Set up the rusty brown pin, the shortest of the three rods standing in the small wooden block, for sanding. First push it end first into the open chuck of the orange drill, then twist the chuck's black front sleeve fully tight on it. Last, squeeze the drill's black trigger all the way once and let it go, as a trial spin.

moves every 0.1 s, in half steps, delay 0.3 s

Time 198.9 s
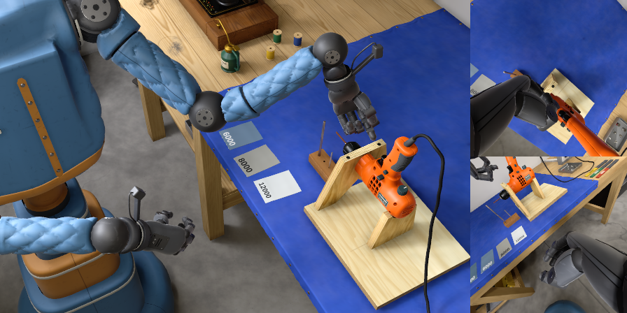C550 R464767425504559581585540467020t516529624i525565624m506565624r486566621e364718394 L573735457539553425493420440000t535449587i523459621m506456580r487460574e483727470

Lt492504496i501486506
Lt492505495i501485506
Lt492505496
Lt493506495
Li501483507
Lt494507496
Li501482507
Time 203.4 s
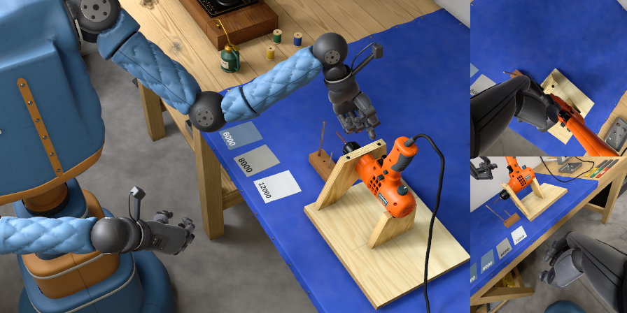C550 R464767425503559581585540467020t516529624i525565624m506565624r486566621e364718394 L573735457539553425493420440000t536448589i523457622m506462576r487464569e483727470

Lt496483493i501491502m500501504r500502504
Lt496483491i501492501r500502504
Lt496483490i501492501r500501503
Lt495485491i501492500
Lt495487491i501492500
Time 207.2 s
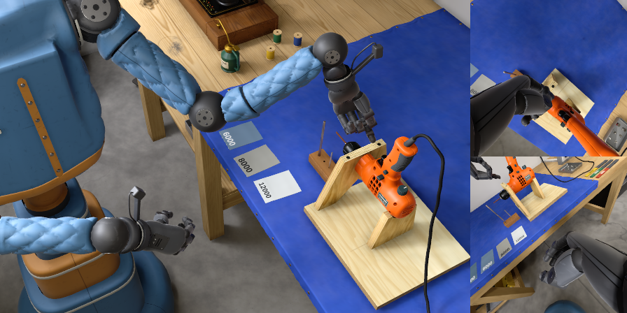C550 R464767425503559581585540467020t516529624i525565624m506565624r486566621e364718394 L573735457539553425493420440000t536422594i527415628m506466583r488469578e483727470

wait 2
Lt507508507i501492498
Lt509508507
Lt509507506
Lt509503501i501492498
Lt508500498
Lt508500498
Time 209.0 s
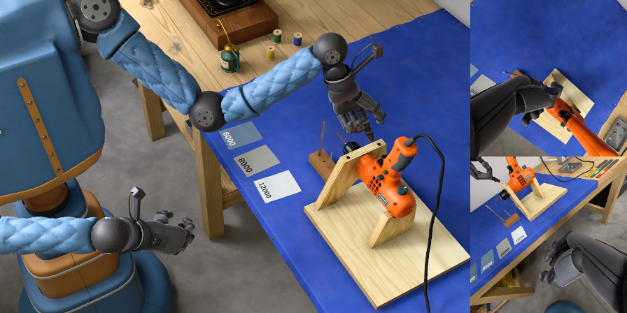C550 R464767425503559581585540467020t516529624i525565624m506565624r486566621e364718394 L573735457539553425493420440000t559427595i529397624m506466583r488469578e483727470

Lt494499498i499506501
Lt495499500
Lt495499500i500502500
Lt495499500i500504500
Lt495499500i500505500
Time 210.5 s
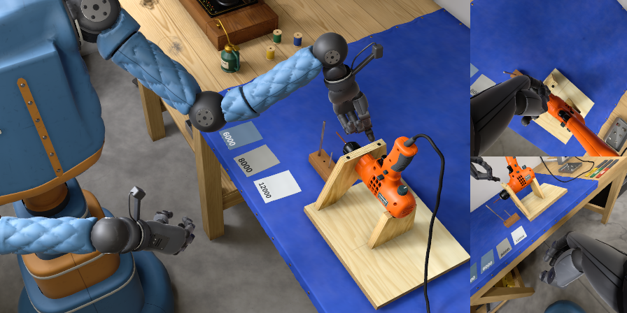C550 R464767425503559581585540467020t516529624i525565624m506565624r486566621e364718394 L573735457539553425493420440000t528420591i528404625m506466583r488469578e483727470

Li500498500
Li500498500
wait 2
Lt498516494i496538505m500491492r499492491
Lt496535490i494559500
Li495552497m500494493
Li497530495m500497499r500498497
Lt500502493r500499498
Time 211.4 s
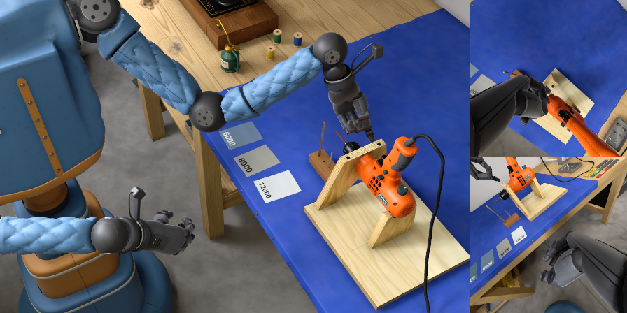C550 R464767425503559581585540467020t516529624i525565624m506565624r486566621e364718394 L573735457539553425493420440000t526430593i527410628m506461578r487465572e483727470

Lt500499497r500499498
Lt500499497
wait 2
L502504492
L508512480t500498498i500498500
L510516472
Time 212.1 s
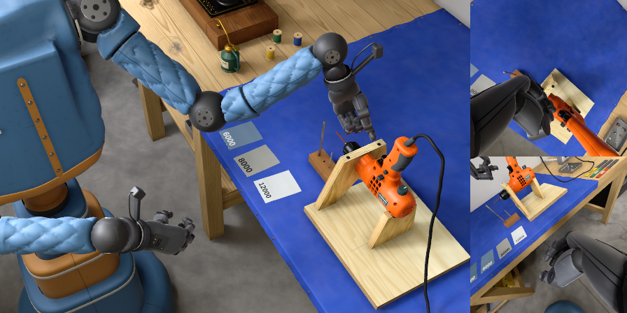C550 R464767425503559581585540467020t516529624i525565624m506565624r486566621e364718394 L573735457539553425493420440000t523458584i523454623m506456575r487460567e483727470

L510518472
L509516474
L507512478
L504508485
L503506486
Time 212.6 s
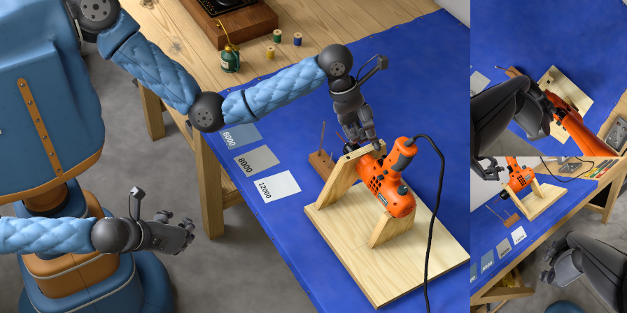C550 R464767425504559581585540467020t516529624i525565624m506565624r486566621e364718394 L575739452538553425493420440000t523458584i523454623m506456575r487460567e483726469

L505508482i500498501
L504508481t501498499i500497500
L504510481i500497500
L503510479
L501508480
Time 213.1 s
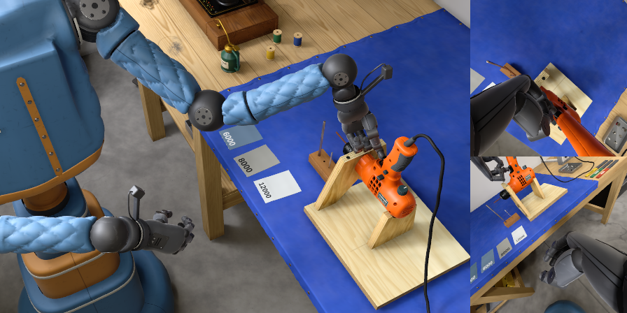C550 R464767425504559580585540467020t516529624i525565624m506565624r486566621e364718394 L578742448539553425493420440000t523459584i523456623m506456575r487460567e483724469

L501508480t500498499i500495501
Li500495501
Li501494501
Li501494501
L497508485i501493502
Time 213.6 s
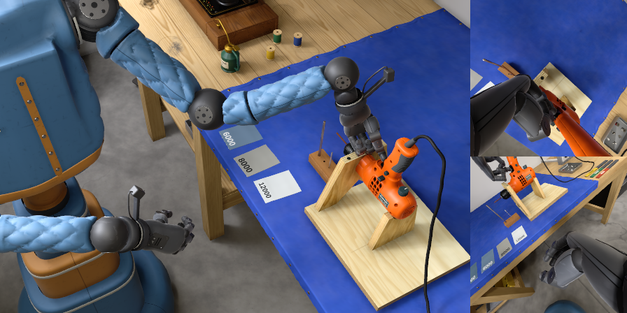C550 R464767425504559580585540467020t516529624i525565624m506565624r486566621e364718395 L579743447540553425493420440000t523459584i523457622m506456575r487460567e484724468

L500510478i501492502
L501514476i501492502
L501512476i501491502
Li501490502
L498512482i501490502
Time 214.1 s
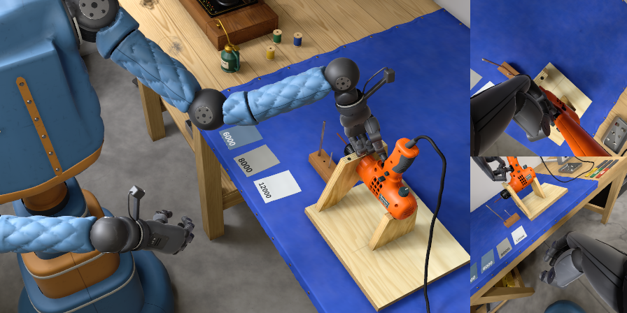C550 R464767425504559580585540467020t516529624i525565624m506565624r486566621e364718395 L579743447540553425493420440000t523459584i523457622m506456575r487460567e484724468

Li501489503
Li501488503
L498512482i501488503
L498514479i501487503
L500516478i501487503
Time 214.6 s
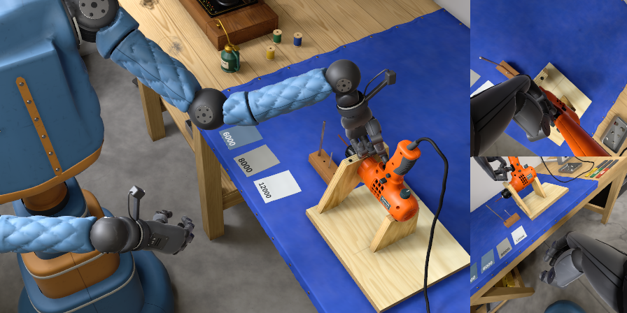C550 R464767425504559580585540467020t516529624i525565624m506565624r486566621e364718395 L580743446540553425492420440000t523459584i523457622m506456575r487460567e484723468

Li501486503
Li501485503
hold
Li502482504
Lt501498498i502481506
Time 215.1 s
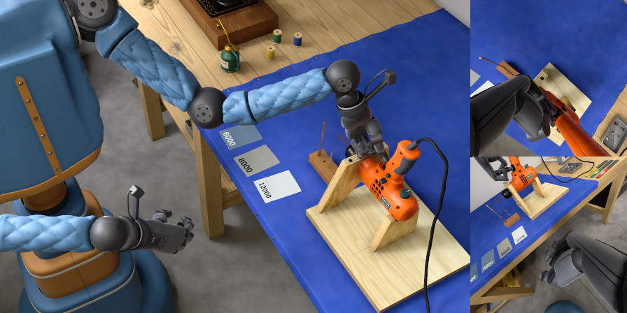C550 R464767425504559580585540467020t516529624i525565624m506565624r486566621e364718395 L580743446540553425492420440000t523459584i523457622m506456575r487460567e484723468

Li502481508
Lt500498498i502481508
L496510486i501483507
L493508493t500500499i502476507
L488502503i502478506
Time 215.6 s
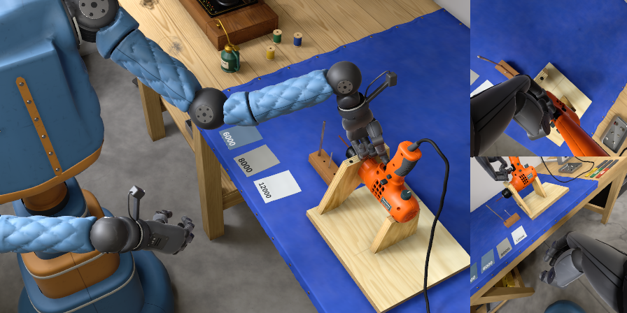C550 R464767425504559580585540467020t516529624i525565624m506565624r486566621e364718395 L580744445540553425492420440000t524457582i523455621m506456575r487460567e484723468

L481492515i502482505
L477484527e495514511
L475476538
L473462547i500504500
R492496503 L471452553i499513498
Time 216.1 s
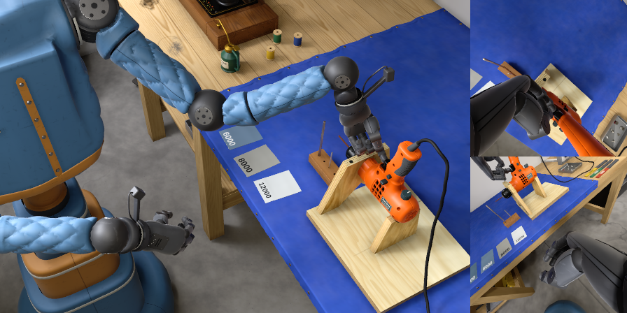C550 R464767424504559581585540467020t516529624i525565624m506565624r486566621e364718395 L579742446540552425492420440000t524456580i524450624m506456575r487460567e483724468

L467444558i499514497
L465440562
L468442560i500505499
L476454547e509472482
L484468530e502460456
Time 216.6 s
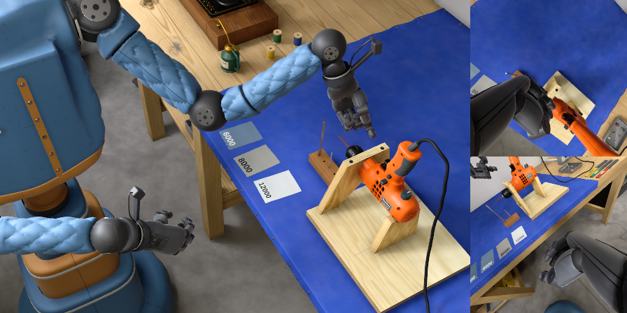C550 R464767424504559580585540467020t516529624i525565624m506565624r486566621e364718394 L571732460539553425493420440000t524456580i524448625m506456575r487460567e483727471

L489484509e499474469
L494494502i500501500
hold
Li500500501
hold
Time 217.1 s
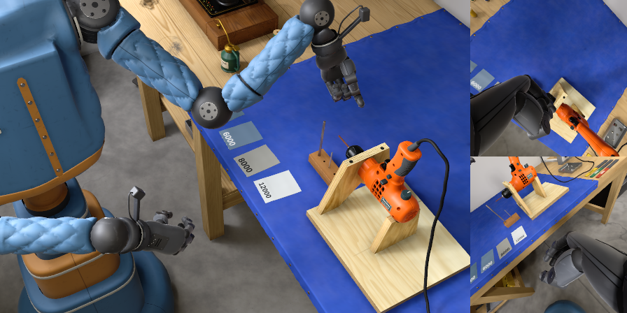C550 R464767424503559581585540467020t516529624i525565624m506565624r486566621e364718394 L566722470539553424492420440000t524456580i523453623m506456575r487460567e485721467

hold
R497498502 Lt500499503i500496501m500500501
Lt499503519i502482504m500499512r500500505
Lt496521539i504461504m500483536r500496529
Lt494545539i505451500m500459546r498467552
Lt495549523i504456496m500445534r495439547
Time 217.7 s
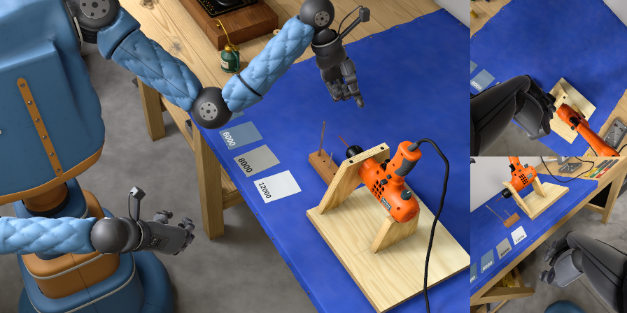C550 R464767425504559581585540467020t516529624i525565624m506565624r486566621e364718394 L566722470539553425493420440000t524456582i524451624m506456576r487460567e485721467

Lt497536506m500457515r495439525
Lt499519498m500477502r497462503
Lm500488500r499485498
Lt500504499i500497499m500493499
hold
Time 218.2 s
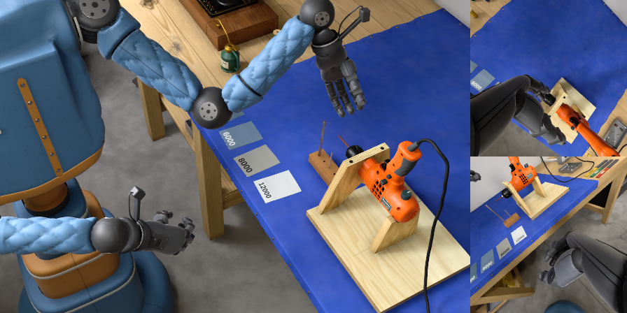C550 R464767425504559581585540467020t516529624i525565624m506565624r486566621e364718394 L566722470539553425493420440085t517504624i528399625m506406625r483408623e485721467

hold
Lm500499500
hold
hold
hold
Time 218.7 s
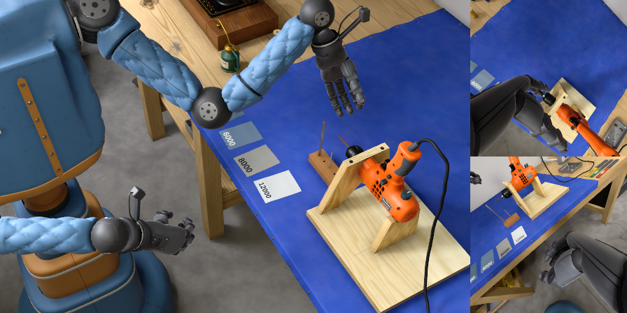C550 R464767425504559581585540467020t516529624i525565624m506565624r486566621e364718394 L566722470539553425493420440096t517513622i529394623m506394624r482393621e485721467

hold
hold
hold
hold
hold
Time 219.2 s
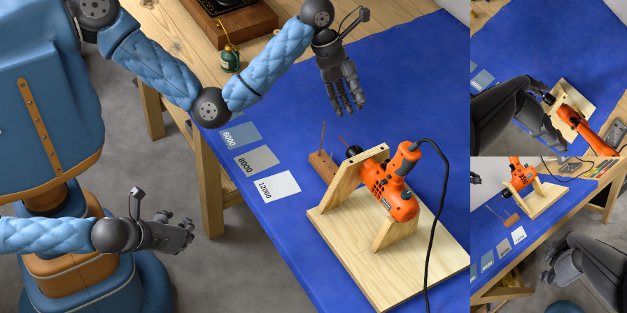C550 R464767425504559581585540467020t516529624i525565624m506565624r486566621e364718394 L566722470539553425493420440096t517513622i529394623m506393624r482393621e485721467

done
